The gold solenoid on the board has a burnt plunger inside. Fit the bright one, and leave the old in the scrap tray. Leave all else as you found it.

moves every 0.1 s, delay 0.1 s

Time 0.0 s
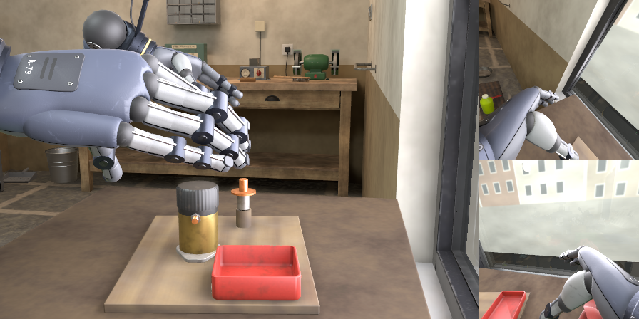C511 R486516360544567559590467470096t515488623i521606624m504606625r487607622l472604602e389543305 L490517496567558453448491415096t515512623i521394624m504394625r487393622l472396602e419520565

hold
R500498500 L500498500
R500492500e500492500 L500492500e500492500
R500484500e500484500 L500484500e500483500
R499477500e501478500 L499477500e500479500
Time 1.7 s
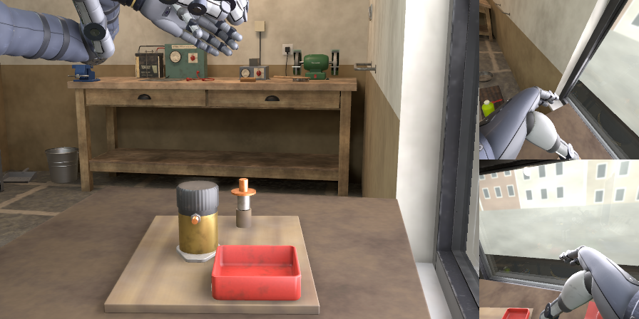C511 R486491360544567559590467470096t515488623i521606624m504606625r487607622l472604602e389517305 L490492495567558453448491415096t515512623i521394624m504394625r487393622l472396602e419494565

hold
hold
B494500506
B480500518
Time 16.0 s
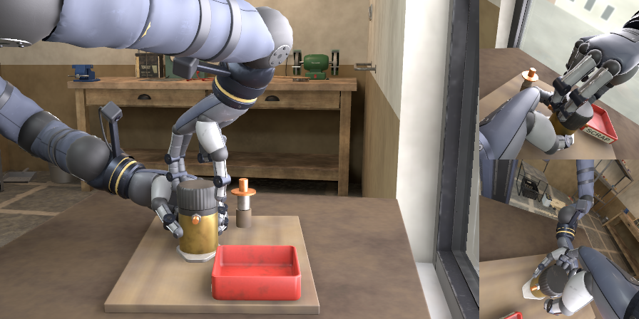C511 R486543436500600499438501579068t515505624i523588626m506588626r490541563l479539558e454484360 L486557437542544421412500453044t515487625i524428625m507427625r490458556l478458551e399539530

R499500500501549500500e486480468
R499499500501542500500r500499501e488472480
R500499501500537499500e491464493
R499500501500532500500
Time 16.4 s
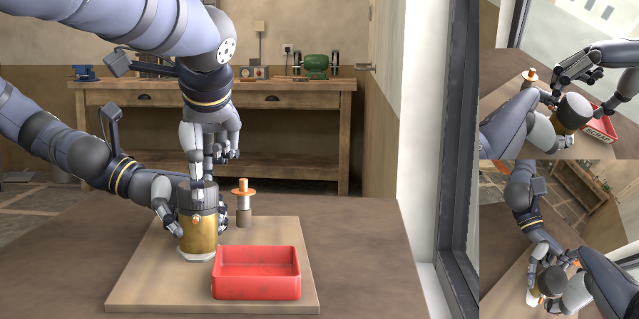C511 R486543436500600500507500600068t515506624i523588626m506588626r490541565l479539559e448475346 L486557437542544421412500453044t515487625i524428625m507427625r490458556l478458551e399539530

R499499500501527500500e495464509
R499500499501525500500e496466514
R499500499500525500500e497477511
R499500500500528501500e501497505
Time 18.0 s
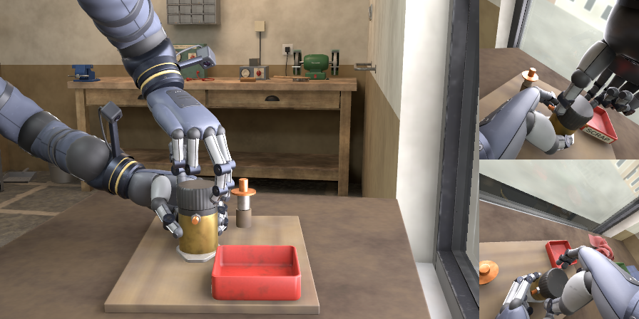C511 R486543435500600501560500420068t515506624i523588626m506588626r490540566l479539559e455468382 L486557437542544421412500453044t515487625i524428625m506427626r490457556l478458551e399539530

R499500499500526501500
R499500499500512501500e500502508
R499500500
hold
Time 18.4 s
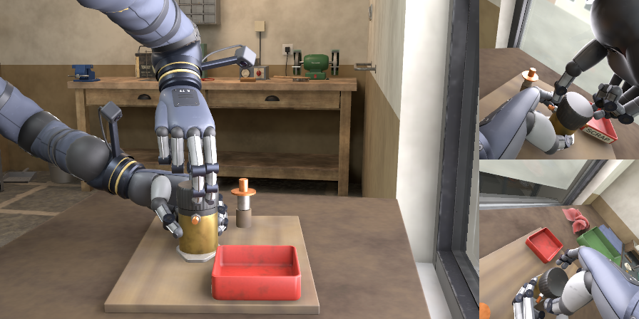C511 R486543435500600500521500402068t515506624i523588626m506588626r490540566l479539559e455471389 L486557437542544421412500453044t515487625i524428625m506427626r490457556l478458551e399539530

R500500500500500500500
hold
Rt500507500i500495500m500493500
Rt500512500i500490500m500488500
R500501500i500490500
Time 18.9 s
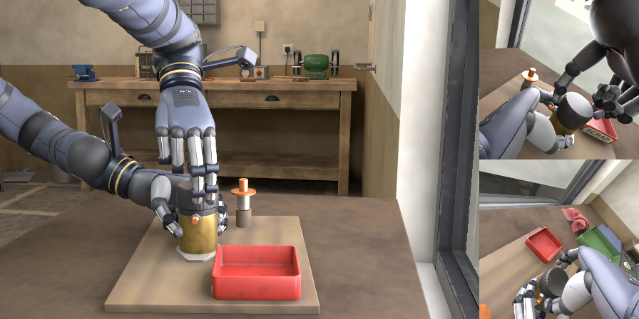C511 R486543435500600500521500402066t515507624i523587626m506587626r490540566l479539559e455471389 L486557437542544421412500453044t515487625i524428625m506427626r490457556l478458551e399539530

Rt500499500i500491500
R500501499500496500500m500500499
R500501499500486500500t501506499i500498499m500496498
R500501500500472499500t501517498i500496499m500493498r500500497l500500498
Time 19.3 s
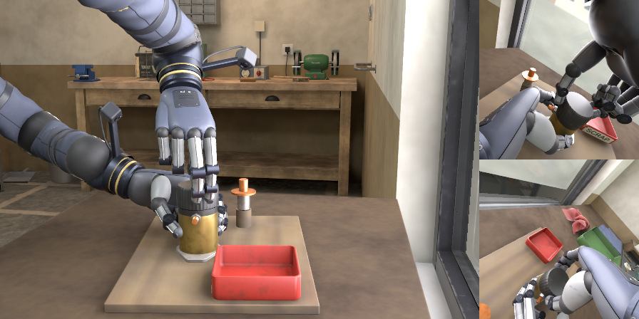C511 R486543435500600500523500403053t515510625i523578626m506579626r490540566l479539559e455471389 L486557437542544421412500453044t515487625i524428625m506427626r490457556l478458551e399539530

R500500501500458499500t501524497i499493499m500490498l501500497e498486477
R500499500500449500500t501522497r500500497
R500499499500446500500t501522497i499490499m500489498r500500497l501501497e495486461
R500500499500445500500m500488498r500500497
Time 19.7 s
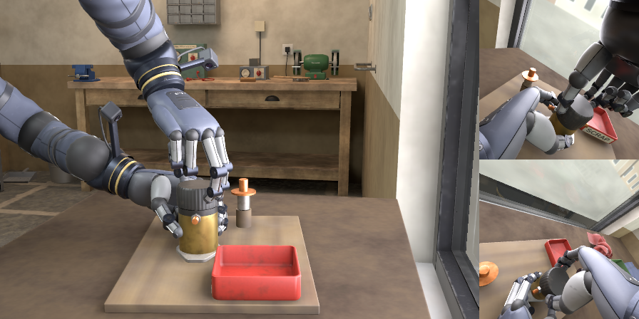C511 R486543436500600500572500431050t516513624i523578626m506578625r490540563l479539557e455466379 L486557437542544421412500453044t515487625i524428625m506427626r490457556l478458551e400540530

R500500500500445500500t500522497l500500498e491494453
R500500500500445500500r500500497l500500498 Lt503466491m499518494
R500500500500445500500e487500454
R501500499501448500500
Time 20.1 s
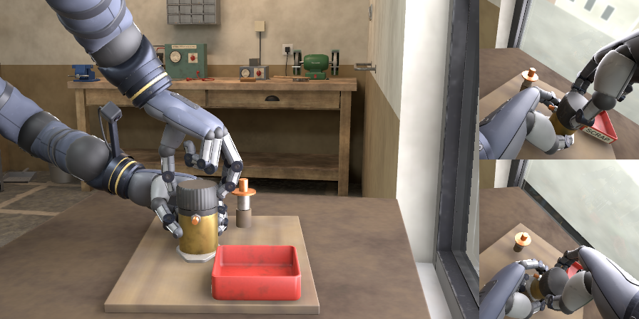C511 R486543436500600499600500506050t516512624i523577626m507577625r490540560l479540554e451464360 L486557437542544421412500453044t515486625i524428625m506427626r490457556l478458551e400540530

R501500499501457500500m499490497r500501498l500501498e489496475
R501500499501465500500e492491488
R501500499500468500500
R502500499500470500500t498522497r499501499l500501499
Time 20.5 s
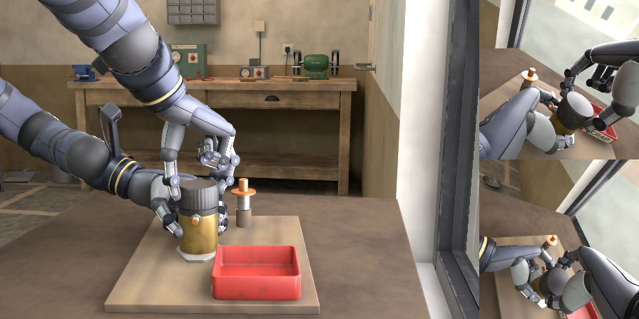C511 R485543436500600500574500567050t516512624i523577626m506577625r491540557l479541552e447462349 L486557437542544421412500453044t515487625i524428625m506427626r490457556l478458551e399540530

R502500499500472500500e501519490
R502500499500473500500
R502500499501473501500m500490498r500502499
R502501499500469501500
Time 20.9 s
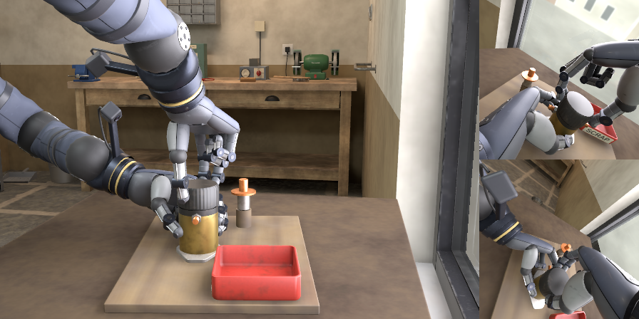C511 R485543436501600499539500592050t516512625i523577626m506577625r490541557l478542551e447467345 L486557437542544421412500453044t516486625i525428625m506427626r490457556l478458551e399539530

R502500499500464501500
R502500500500461501500
R502501500500455501500e513522527
R501501500500449501500
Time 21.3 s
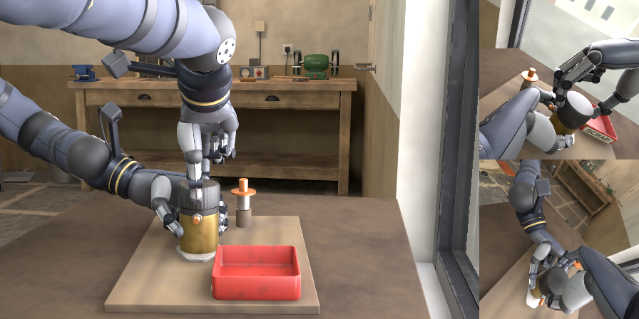C511 R486543436501600499488501599050t516513625i524577626m506578626r490543556l478542551e449480347 L486557437542544421412500453044t516486625i525428625m506427626r490457556l478458551e400539530

R501501500500445501500t497521496m500489497e516512548
R501501500500444501500
R501501501500445500500e511503558
R500501501499445500500
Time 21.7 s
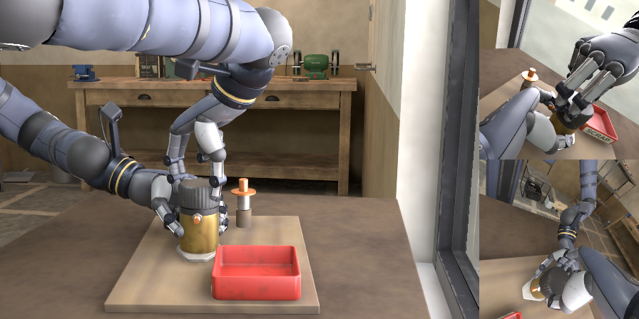C511 R486543435501600500421500561050t516513624i524578626m506578625r490543556l478542551e455485366 L486557437542544421412500453044t516486624i525428625m506427626r490457556l478458551e399539530

R500500501499444500500
R501500501499446501500e499498548
R500500501499457500500
R500500502499469500500
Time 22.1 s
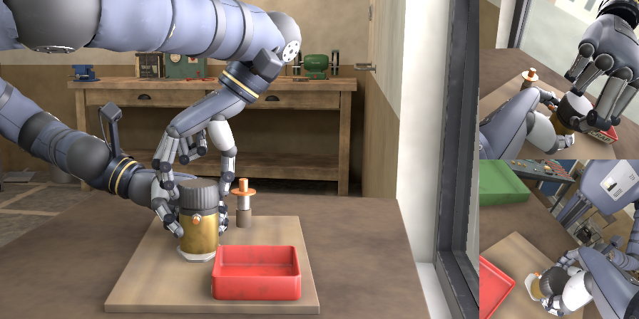C511 R486543435500600501401500484050t514514624i524578626m507579625r490543556l478542551e457485387 L486557437542544421412500453044t516486624i525428625m506427626r490457556l478458551e399540530

R500500501499483500500
hold
hold
Rt500515498i500492499m500490498
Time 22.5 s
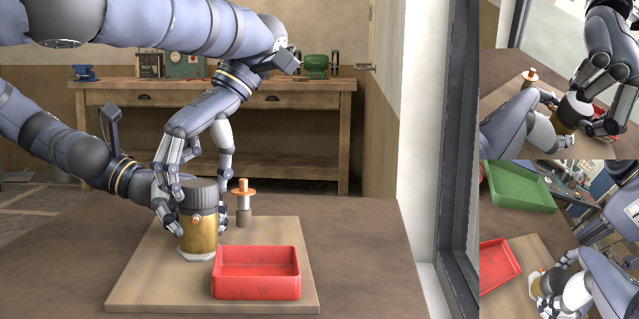C511 R486543435500600500410500456050t513514624i524578626m506579625r490543556l478542551e456484392 L486557437542544421412500453044t515486624i525428625m506427626r490457556l478458551e399539530

R499499502t500505500i500497500m500497500
R499498502t500499500i500501500m500501500
R500498501500502500500t500498500i499502500m500502500
R500498501500511500500t500497500i499503500m500503500e500498497 Le500500500
R499499501500524500500t500496500i500504500m500504500
R499499500500538500500t500494500i500509500m500508500r500498504l501498502
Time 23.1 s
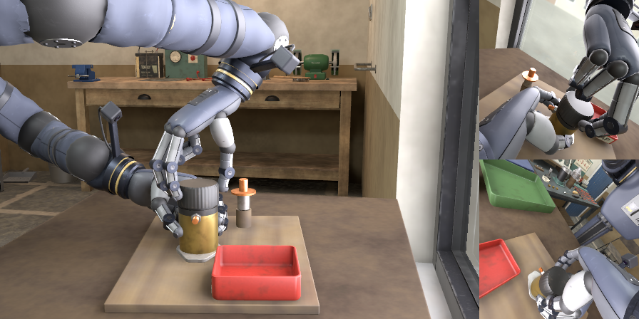C511 R486543436500600500407500462055t514511624i524581626m507582626r490543556l478542551e456484392 L486557437542544421412500453044t515486624i525428625m506427626r490457556l478458551e399539530

R499500500501549500500t501495500m500506500r500499504l501497503e503504462
R500500500501554500500t501497500i500504500m500503500r500498507l500499504
R500499500501556500500l500499503e497500445
R499499500501556501500r500500504
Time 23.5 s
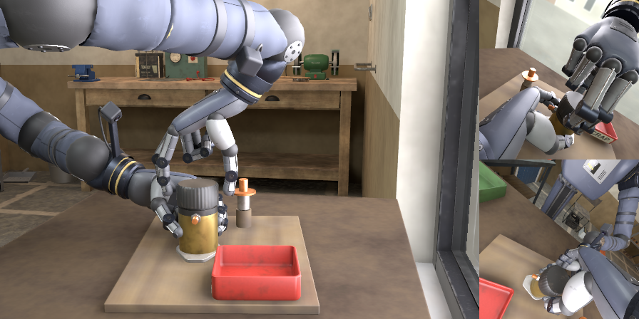C511 R486543436501600500404501528068t514506624i524589626m507589626r490541560l479539554e457486378 L486557437542544421412500453044t515486624i525428625m506427626r490457556l478458551e399540530

R499499499501556501500r500500502l500500502e488494444 Le500500500
R499500500501556500500r500500502l500500502
R500499500501554500500r500500502e484483456
R499499500501548500500r500500502l500500502
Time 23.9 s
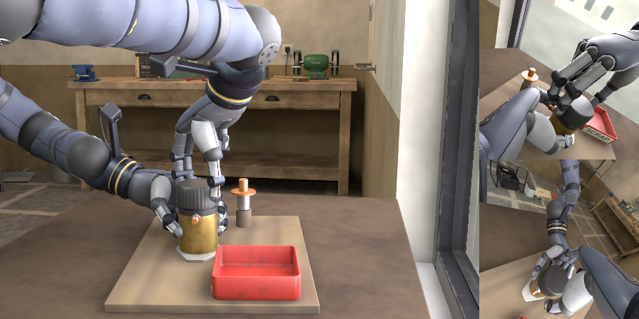C511 R486542436500600499456501590068t515505624i524588626m507588626r490541564l478539557e452483354 L486557437542544421412500453044t515486624i525428625m506427626r490457556l478458551e399539530

R499500500501542500500e488474479
R499500501500538500500l501500502
R500499501500533500500e494465501
R500499501501529500500
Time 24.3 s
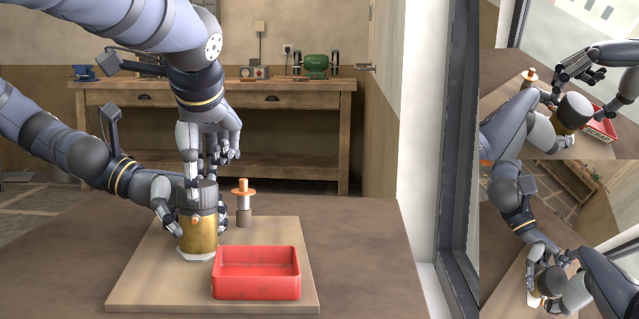C511 R486542436500600499520501598068t515505624i524588626m507588626r490541566l478539559e447472345 L486557437542544421412500453044t515487624i525428625m506427626r490457556l478458551e399539530

R500500500500527500500
R499500500500527500500e499485508
R499500500500530500500e502505501
R500500499500534500500
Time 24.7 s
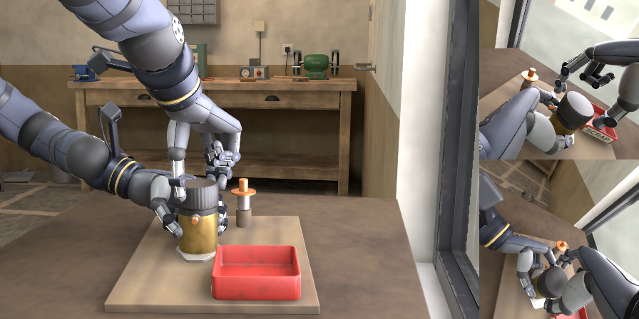C511 R486542436500600500558500582068t515505624i524588626m507588626r490541566l479539559e446460348 L486557437542544421412500453044t515487624i525428625m506427626r490457556l478458551e399540530

R501499500500536500500
R501499501500542500500
R501500501500550500500e512500532
R500500500500554499500
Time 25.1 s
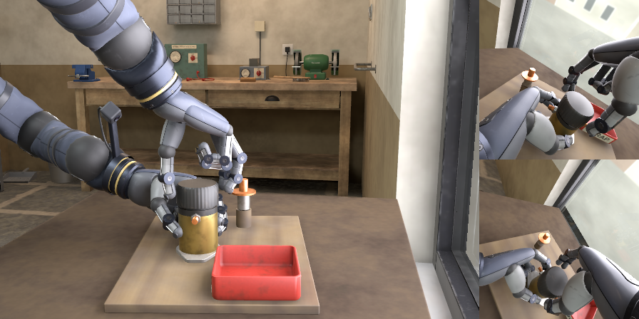C511 R486542435499600500592501539068t515505624i524588626m507588626r490541566l479539559e448463352 L486557437542544421412500453044t515487624i525428625m506427626r490457556l478458551e399539530

R500500500500556499500e512500548
R500500500500556500500
R499500500500556501500e508507547
R499500500500556501500
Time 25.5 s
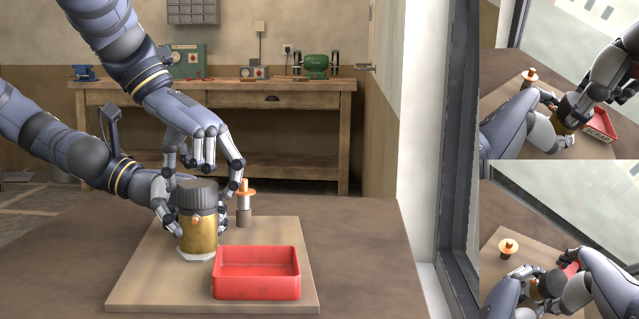C511 R486542435501600501592500460068t515505624i524588626m507588626r490541566l479539559e453464371 L486557437542544421412500453044t515487624i525428625m506427626r490457556l478458551e399540530

R499500500500555501500
R498501500499546501500e502514530
R498500500499533501500
R499499500500519500500
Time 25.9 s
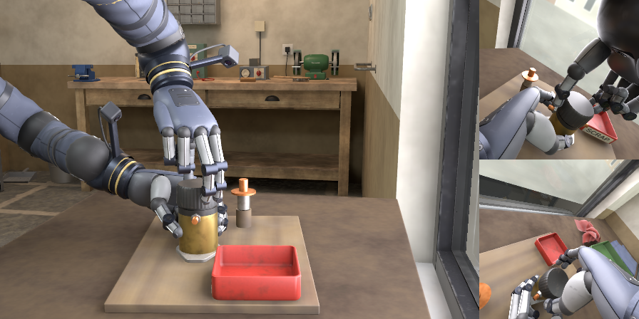C511 R486542435500600500537500407068t515505624i524588626m507588626r490541566l479539559e455470386 L486557437542544421412500453044t515487624i525428625m506427626r490457556l478458551e399539530

hold
hold
hold
R500501500t500507500i500496500m499493500
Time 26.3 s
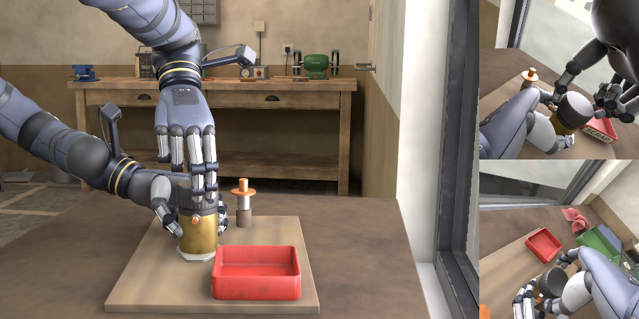C511 R486542435500600500521500402068t515505624i524588626m507588626r490541566l479539559e455471389 L486557437542544421412500453044t515487624i525428625m506427626r490457556l478458551e399539530

Rt500512500i500490500m499488500
R500501500t500512500m500488500
R500501500500498500500t500499500i500491500m500494500
R500501500500489500500m500500499
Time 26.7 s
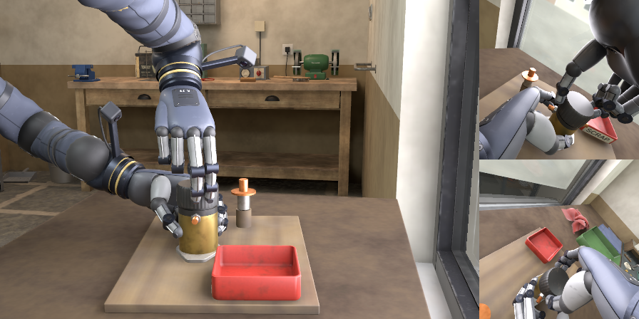C511 R486543436500600500521500402053t515512625i524579626m506579626r490541566l479539559e455471389 L486557437542544421412500453044t515487624i525428625m506427626r490457556l478458551e399539530

R500501500500477500500t501506499i500497499m500495498r500500499l500500499
R500500500500462500500t501517498i499496499m500492498r500500497l500500497e498486480
R500499500500451500500t501522497i499492498m500489497
R500499500500446500500i499491499r500500497e496486463
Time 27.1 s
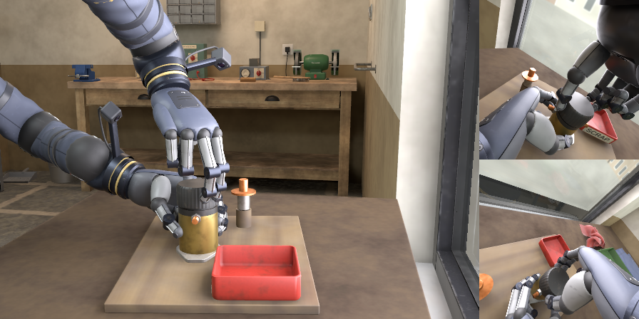C511 R486543436500600500560500420051t516512624i524577625m506578625r490541565l479539558e455468384 L486557437542544421412500453044t515487624i525428625m506427626r490457556l478458551e399540530

R500499500500445500500t500521497i499489498m500488497r500500497l501501498
R500499499500445500500m500488498r500500497l501501498e491491453
R500499499501445500500i499490499r500500497l501501498
R500499500501445500500t499522497i499491499m500489498r500500497l500500498e487500452
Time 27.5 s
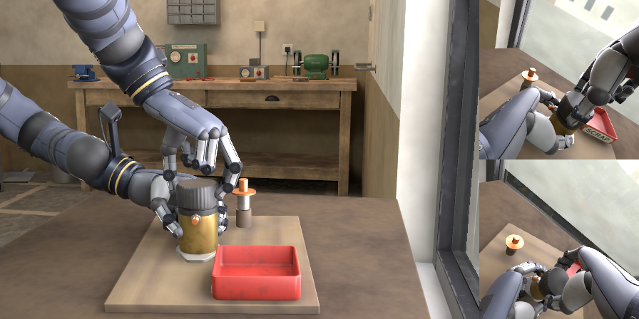C511 R486543436499600499599501490050t516512624i523576625m506577625r490541561l479540555e453463367 L486557437542544421412500453044t515487624i525428625m506427626r490457556l478458551e399540530

R500499499501447499500
R500499499501454499500r500501497l500500498e488499470
R500500499500463500500e491491486
R501500499500467500500
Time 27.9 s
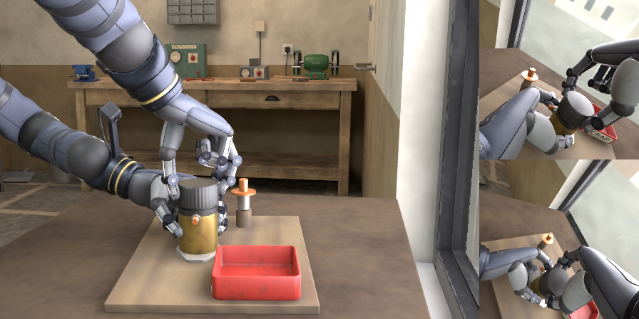C511 R486543436500600500580500559050t516512624i524576626m506577626r490541558l479540553e448463350 L486557437542544421412500453044t515487624i525428625m506427626r490457556l478458551e399540530

R501500499500469500500t498521497r499501498l500501499
R502500499500472500500e500514491
R502500499500473501500
R502500499500473501500
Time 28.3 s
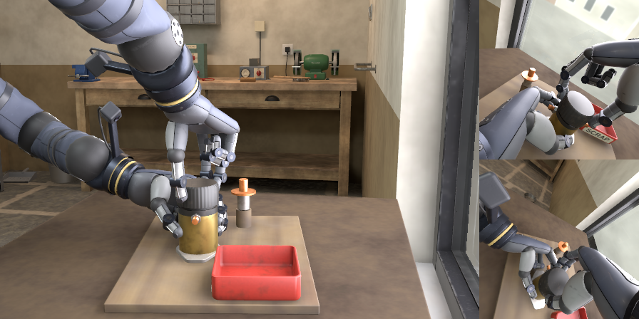C511 R485543436501600499547500589050t516512624i524576626m506577626r490542556l478541552e446463347 L486557437542544421412500453044t515487624i525428625m506427626r490457556l478458551e400540530

R502500499500470501500
R502500499500466501500
R501500499501463501500t497521496r500501499l500501499
R501500499500457501500e512524522
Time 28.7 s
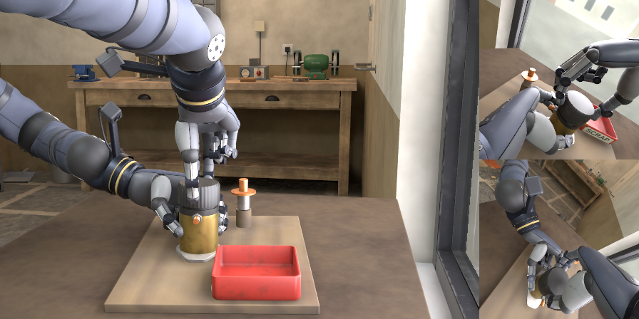C511 R486543436501600499501501600050t516512624i524576626m506577626r490542556l478541551e448476345 L486557437542544421412500453044t516486624i525428625m506427626r490457556l478458551e400540530

R501500500500450501500
R501500500500445501500e516514546
R501500500500444500500
R501500500499445500500e512503558
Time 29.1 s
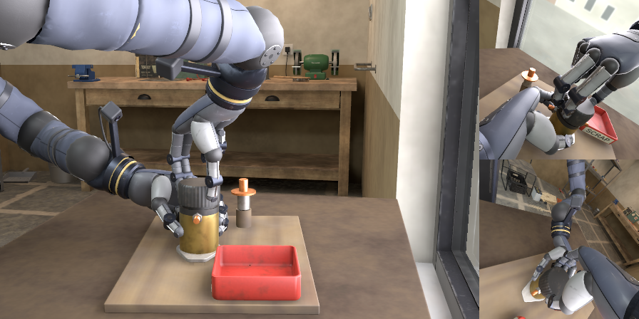C511 R486543436501600500432500573050t516513624i524577626m506578626r490543555l478542551e454485358 L486557437542544421412500453044t516486624i525428625m506427626r490457556l478458551e399539530

R500500500499445500500
R501500501499444500500e503498557
R501500501499445500500
R500500501498453500500
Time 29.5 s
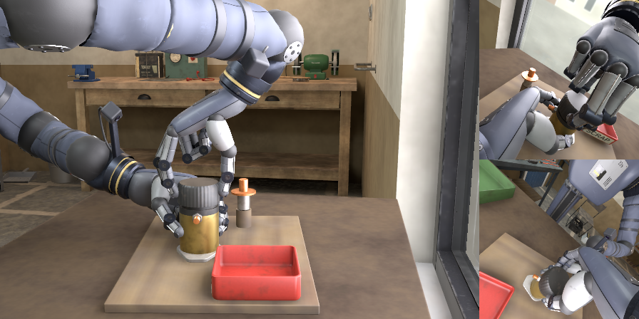C511 R486543435500600501400500500050t515513624i524577626m506578626r490543555l478542550e457485381 L486557437542544421412500453044t516486624i525428625m506427626r490457556l478458551e400540530

R500500501498465500500e497495525
R500499501499479500500
hold
hold
